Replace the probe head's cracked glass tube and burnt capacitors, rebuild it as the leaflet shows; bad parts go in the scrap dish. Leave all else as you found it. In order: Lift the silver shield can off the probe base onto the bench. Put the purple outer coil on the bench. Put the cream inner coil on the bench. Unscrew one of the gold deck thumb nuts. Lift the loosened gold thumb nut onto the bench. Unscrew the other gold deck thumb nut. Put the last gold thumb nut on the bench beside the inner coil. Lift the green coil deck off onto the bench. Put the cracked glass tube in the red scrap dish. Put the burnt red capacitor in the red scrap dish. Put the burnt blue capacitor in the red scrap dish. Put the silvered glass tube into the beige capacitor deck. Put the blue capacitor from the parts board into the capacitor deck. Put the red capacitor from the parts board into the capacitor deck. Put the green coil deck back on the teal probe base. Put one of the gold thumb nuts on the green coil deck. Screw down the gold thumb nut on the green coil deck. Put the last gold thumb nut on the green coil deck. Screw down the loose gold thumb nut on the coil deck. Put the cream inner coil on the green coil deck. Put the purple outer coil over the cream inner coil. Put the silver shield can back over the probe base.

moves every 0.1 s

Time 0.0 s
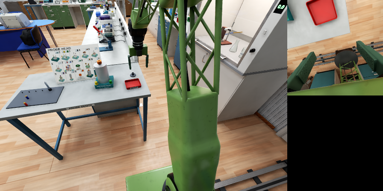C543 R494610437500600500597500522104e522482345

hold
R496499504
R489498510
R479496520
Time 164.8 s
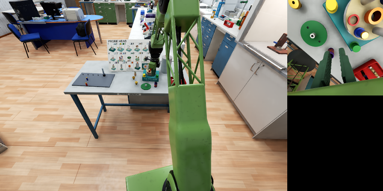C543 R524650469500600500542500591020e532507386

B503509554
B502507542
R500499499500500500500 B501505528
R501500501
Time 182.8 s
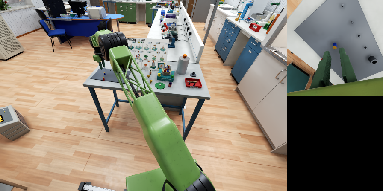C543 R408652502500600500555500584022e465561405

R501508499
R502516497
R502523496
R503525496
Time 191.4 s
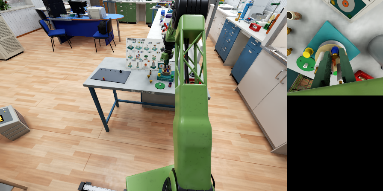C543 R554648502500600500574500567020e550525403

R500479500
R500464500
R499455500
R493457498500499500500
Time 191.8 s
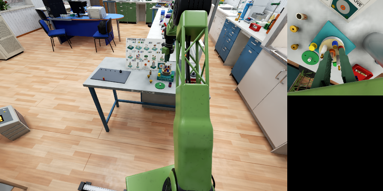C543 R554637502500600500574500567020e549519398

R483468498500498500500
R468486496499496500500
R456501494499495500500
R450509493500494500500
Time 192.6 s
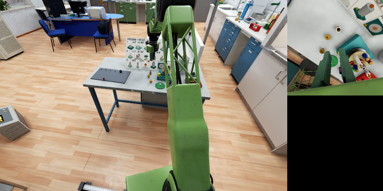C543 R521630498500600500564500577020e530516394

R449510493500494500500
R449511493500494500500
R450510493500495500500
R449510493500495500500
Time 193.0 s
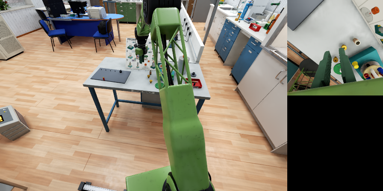C543 R496635494501600500556500583020e517518394

R449510493500494501500
R450509493500494501500
R450510493500494500500
R449511493500494500500
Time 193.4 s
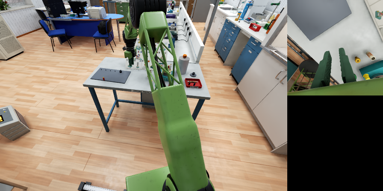C543 R473640491500600500548500588020e504521394

R449511493500494500500
R450510493500494501500
R450509493500494501500
R450510493500494500500
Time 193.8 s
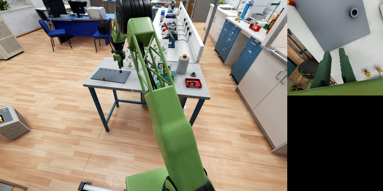C543 R454644488500600500541500591020e491526394

R449511493500494500500
R449510493500494500500
R450510493500494500500
R452510493500495501500
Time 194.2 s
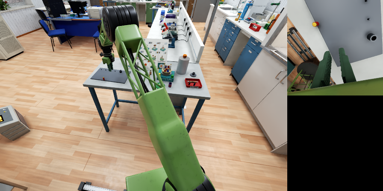C543 R428649484501600500531500595020e477534394

R456509494500495501500
R466507495500496500500
R476505496500497500500
R485503498
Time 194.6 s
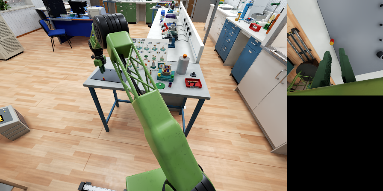C543 R414652482501600500526500597020e468540393

R492501499
R497500500
hold
hold
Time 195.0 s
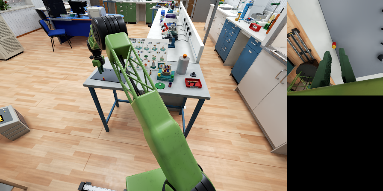C543 R411652482500600500525500597020e467541393

R500508499
R501516498
R502523497
R503525496
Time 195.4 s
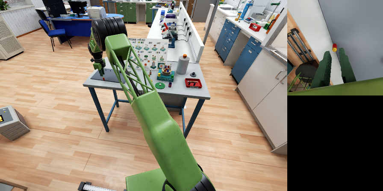C543 R411660481500600500525500597020e466543394

R502523498
R500517499
R500511499
R500506500
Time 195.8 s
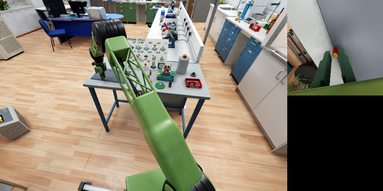C543 R411667480500600500525500597020e465546396

R500503501
R500501500
R500500500500499500489
hold
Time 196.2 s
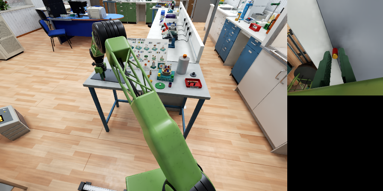C543 R411667481500600500524500597017e465546396

R500500500
hold
hold
hold
R500491500
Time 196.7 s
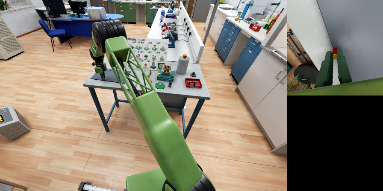C543 R412667481500600500524500597012e465546396

R503481500
R515472500500499500500
R528470501500497500500
R541476502500495500500
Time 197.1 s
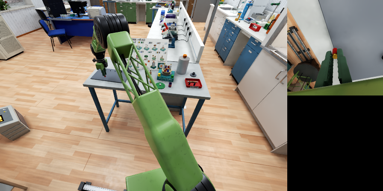C543 R418656481500600500522500598012e470538393

R548484503500494500500
R550487503500494500500
R550486503500494500500
R550487503500494500500
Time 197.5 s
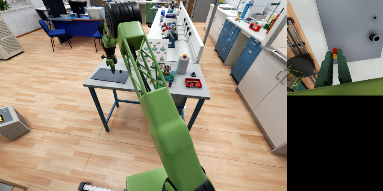C543 R440650482499600500513500599012e484528392

R550488502499494499500
R550487502499494499500
R550487503500494500500
R550487503500494500500
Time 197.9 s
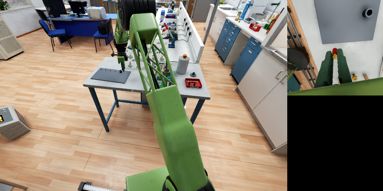C543 R462644483500600500503500600012e498521391

R550487502500494499500
R550488503500494499500
R550487503500494500500
R550487502500494500500
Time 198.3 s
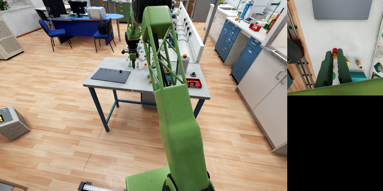C543 R481639484500600500495500600012e511515390

R550487503500494500500
R550487502500494500500
R550488502500494499500
R550487503500494499500
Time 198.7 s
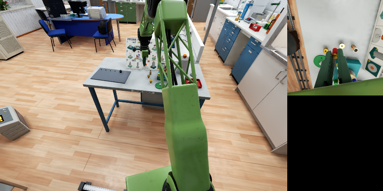C543 R507633485500600500484500599012e524510388

R550487503500494500500
R550487503500494500500
R549487502500495500500
R549487503500494499500
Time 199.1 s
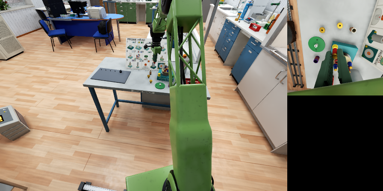C543 R529627487500600500476500597012e536507386

R549488503500494499500
R543494502500495500500
R535501501500496500500
R522509501
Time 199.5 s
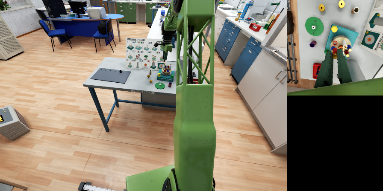C543 R548624488500600500468500595012e546507385

R511514501500499499500
R503513501
R500509500
hold
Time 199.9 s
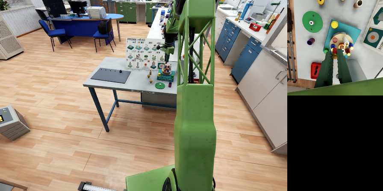C543 R551629488501600500467500594012e547509388

hold
R500500500
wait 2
R500507500
R499515500
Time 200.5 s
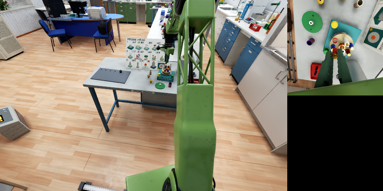C543 R551631488501600500467500594012e547509388

R499523500
R500526500
R500522500
R500516500
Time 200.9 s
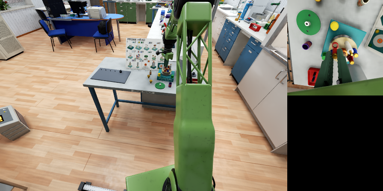C543 R550641488501600500467500594012e547513392

R500510500
R500506500
R500502500
hold
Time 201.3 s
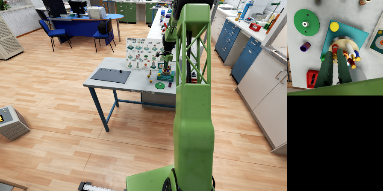C543 R551644488501600500467500594012e547514393

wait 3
R500501500
R500503500
R500504500
R500505500
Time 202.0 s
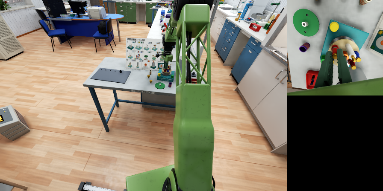C543 R551645488501600500467500594012e547515394

R500505500
R500505500
R500504499
R500504499
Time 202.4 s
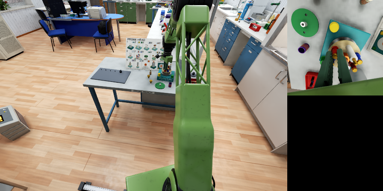C543 R551647488501600500467500594012e547515395

R500503500
hold
hold
R500500500500500501510
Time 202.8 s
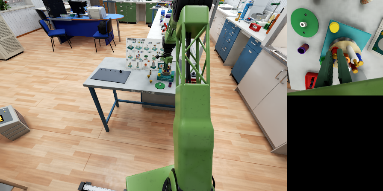C543 R551648488500600500467500594012e547516395

R500500500500500501508
R501500500500500500500
R500500500
hold
hold
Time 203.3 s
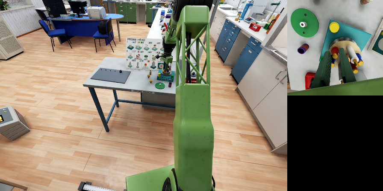C543 R551648488500600500467500594020e548516395

R500492500
R500481500
R500468500
R500462500
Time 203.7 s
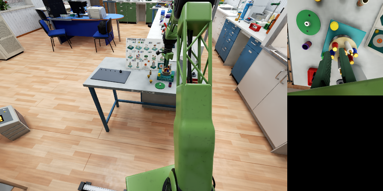C543 R551638488500600500467500594020e548512392

R499468497500502500500
R497481493500504500500
R494502487500508500500
R491520480500512500505
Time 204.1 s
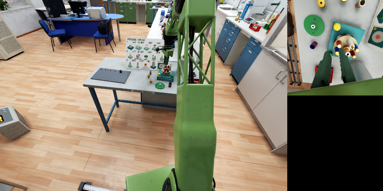C543 R549633484500600500476500597020e547507386

R489531476500515500500
R488536474500516500500
R488538474499517500500
R489538474499517500500
